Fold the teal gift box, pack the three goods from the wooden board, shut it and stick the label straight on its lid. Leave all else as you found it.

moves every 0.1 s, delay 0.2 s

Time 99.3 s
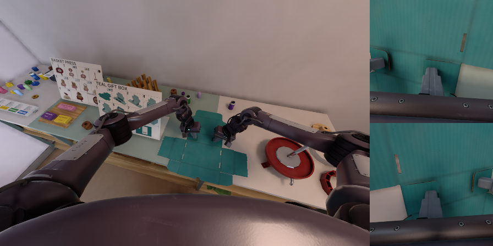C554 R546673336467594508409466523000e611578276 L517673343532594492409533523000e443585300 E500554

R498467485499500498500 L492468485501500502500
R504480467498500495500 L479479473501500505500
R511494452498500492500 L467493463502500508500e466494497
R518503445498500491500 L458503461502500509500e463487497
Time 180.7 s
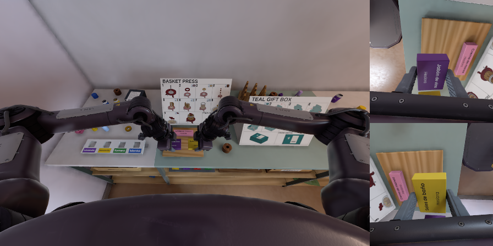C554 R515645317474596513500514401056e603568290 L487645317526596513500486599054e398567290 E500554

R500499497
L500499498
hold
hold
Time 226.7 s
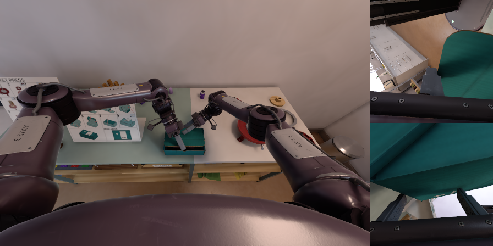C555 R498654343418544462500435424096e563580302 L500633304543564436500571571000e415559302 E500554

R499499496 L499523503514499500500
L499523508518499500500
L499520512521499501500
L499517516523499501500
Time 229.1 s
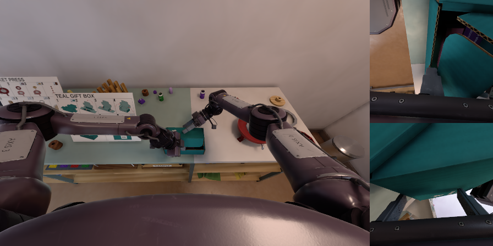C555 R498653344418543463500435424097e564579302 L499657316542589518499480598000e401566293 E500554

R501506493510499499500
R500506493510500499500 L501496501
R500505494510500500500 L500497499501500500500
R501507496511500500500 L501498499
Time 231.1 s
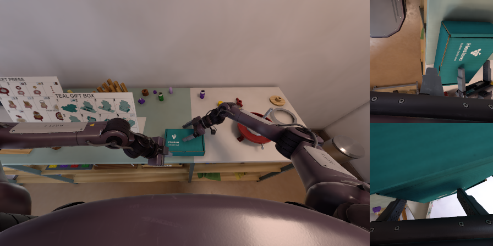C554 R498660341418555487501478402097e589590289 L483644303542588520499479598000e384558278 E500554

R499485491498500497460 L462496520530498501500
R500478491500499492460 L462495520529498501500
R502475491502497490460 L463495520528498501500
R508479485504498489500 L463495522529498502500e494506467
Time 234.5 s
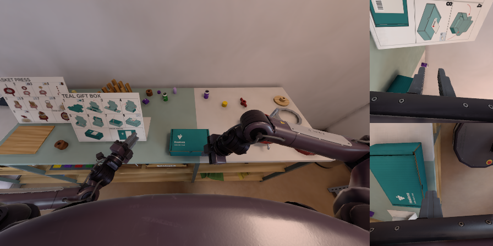C554 R522640301466593516501518402000e617574273 L438638327534516593500402517024e372569248 E500554

B501535500
B500538500
B500542500
B501545500
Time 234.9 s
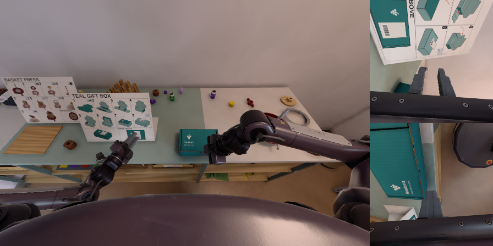C554 R522640301466593516501518402000e617574273 L438638327534516593500402517024e372569248 E500554

B501547500
B501549501
B501552501
R500500499 B501554500
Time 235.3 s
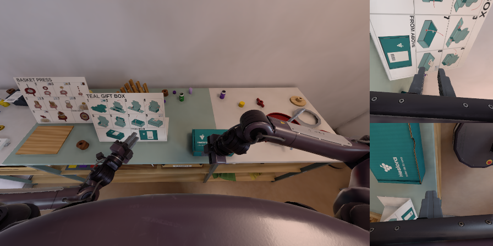C554 R522640301466593516501518402000e617574273 L438638327534516593500402517024e372569248 E500554

B501556500
B501558501
B501560501
B501561500
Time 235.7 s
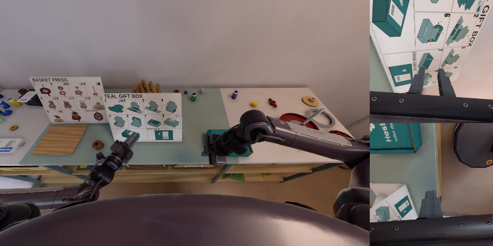C554 R522640301466593516501518402000e617574272 L438638327534516593500402517024e372569247 E500554

B501563500
B501564501
B501565501
B501565500
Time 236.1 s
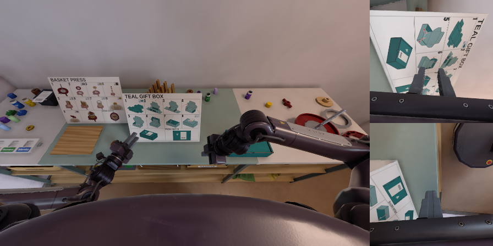C554 R522640301466593516501518402000e617574272 L438638327534516593500402517024e372569247 E500554

B501567500
B501567501
B501568501
B501567500
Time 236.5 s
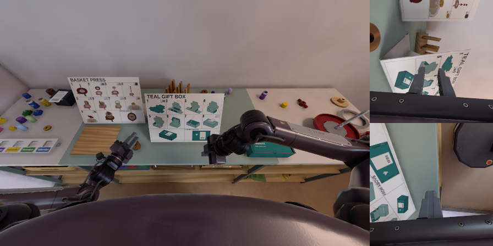C554 R522640301466593516501518402000e617574272 L438639327534516593499402517024e372569247 E500554

B501567500
B501567501
B501567501
B501566500
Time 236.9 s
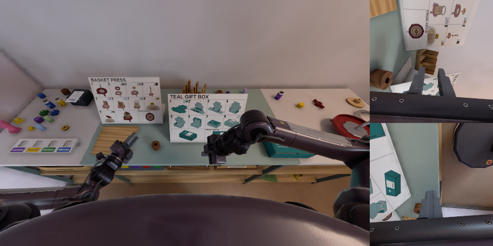C554 R522640301466593516501518402000e617574272 L438639327534516593499402517024e372569247 E500554

B501565500
B501563501
B501562501
B501561500
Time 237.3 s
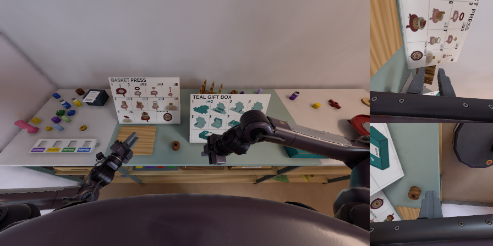C554 R522640301466593516501518402000e617574272 L438639327534516593499402517024e373569247 E500554

B501560500
B501558500
B501556501
B501553501
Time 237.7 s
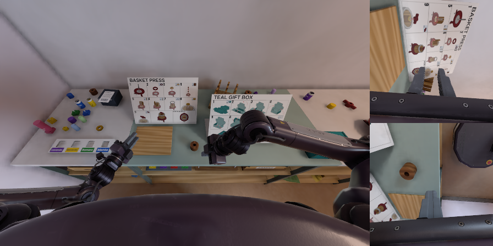C554 R522640301466593516501518402000e617574272 L438639327534516593499402517024e372569247 E500554

B501551500
B501548500
B500546500
B500543500
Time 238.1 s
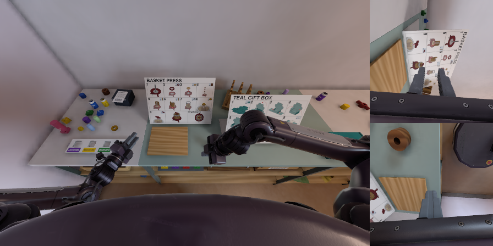C554 R522640301466593516501518402000e617574272 L438639327534516593499402517024e373569247 E500554

B501541500
B501538501
B500534501
B500531500
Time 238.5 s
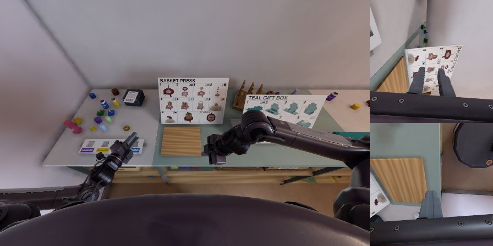C554 R522640301466593516501518402000e617574273 L438638328534516593499401517024e373569248 E500554

B501528500
B501525500
B500521500
B500517500
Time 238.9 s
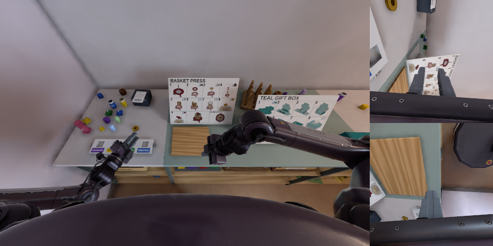C554 R522640301466593516501518402000e617574272 L438638327534516593499401517024e373569248 E500554

B500514500
B500511500
B500507500
hold
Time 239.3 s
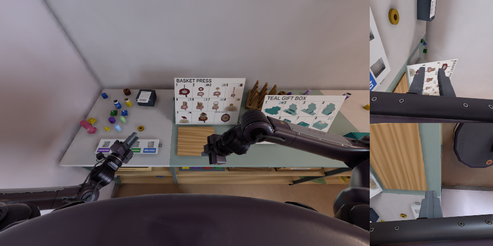C554 R522640301466593516501518402000e617574272 L438639327534516593499402517024e372569247 E500554

hold
hold
hold
hold
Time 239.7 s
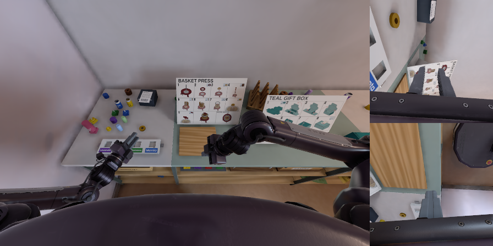C554 R522640301466593516501518402000e617574272 L438639327534516593499402517024e373569247 E500554

hold
L496503521500501500500
L492507542499502500500
L490508551499502500500
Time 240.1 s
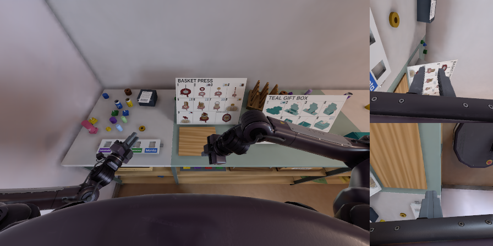C554 R522640301466593516501518402000e617574272 L438639327534516593499402517024e372569247 E500554

L489508550499502501500
L490507548
L490507548499501500500e511507525
L490508548499502500500e513508527
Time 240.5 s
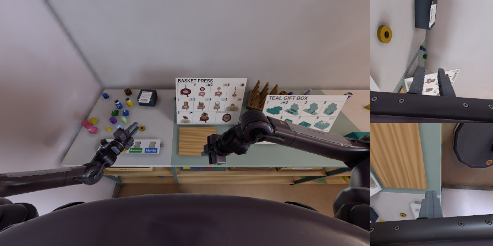C554 R522640301466593516501518402000e617574272 L434642348537517591500402518024e375571254 E500554

L490507549499502501500e515510527
L490508549498501501500e518512527
L490508548499501500500e522514527
L493511542499501500500
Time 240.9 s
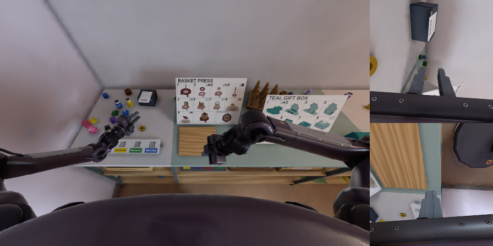C554 R522640301466593516501518402000e617574272 L429646370540518590501402519024e380575265 E500554

L497515537
L500518533
L502519528500500501500
L503511515
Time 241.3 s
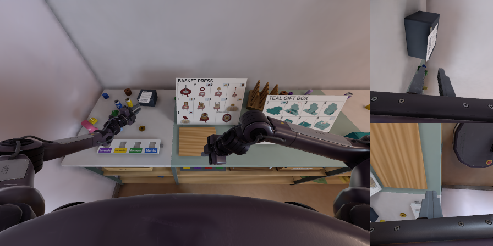C554 R522640301466593516501518402000e617574272 L426651390541519589501402520024e391583276 E500554

L502503503
hold
hold
L500499510500500500496
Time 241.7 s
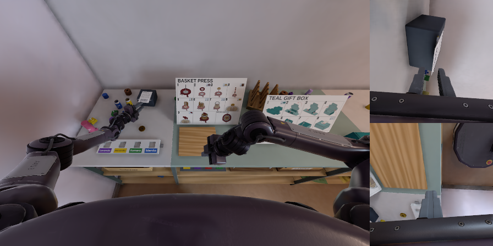C555 R522640301466593516501518402000e617574272 L427656398542519589502402521024e401590281 E500554

L500499523500500500492
L502499522
L502498512500500500476
L501496503
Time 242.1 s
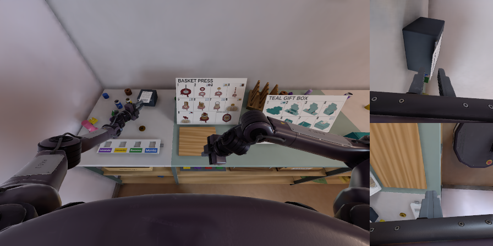C554 R522640301466593516501518402000e617574272 L427656404542519589501402520024e408593284 E500554

L500495499
hold
hold
hold
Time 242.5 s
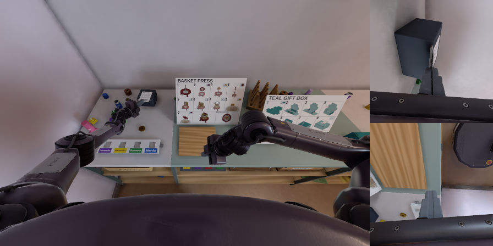C554 R522640301466593517501518402000e617574272 L427655408542519589502402520000e413595286 E500554

hold
L500497497
L500494496
L500489494
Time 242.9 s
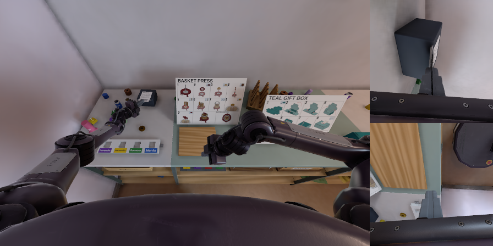C554 R522640301466593516501518402000e617574272 L427655407542519589502402520000e413595286 E500554

L499485492
L500482491
L500480490
L501478485e476476494
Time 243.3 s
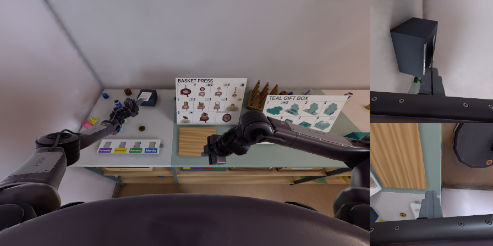C554 R522640301466593516501518402000e617574272 L426651405541519589501402520000e405590285 E500554

L502478478
L504482465500499500500
L506486453501499500500
L508488448501499500500
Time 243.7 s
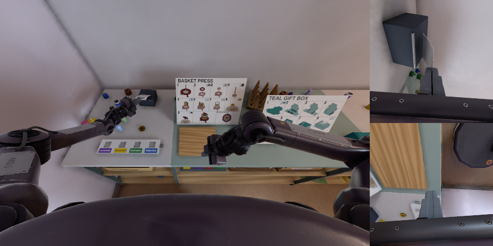C555 R522640301466593516501518402000e617574272 L427642398541519589501402520000e393579280 E500554

L508488449501499500500
L508489449501499500500
L509489449e484487473
L509488450501499500500e487487475
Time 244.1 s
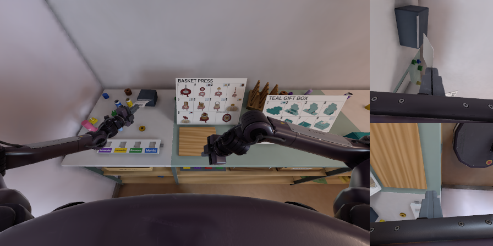C554 R522640301466593516501518402000e617574272 L429637376538519590501402520000e380571267 E500554

L508488450
L508489449501499499500
L507489449502499499500
L507488449
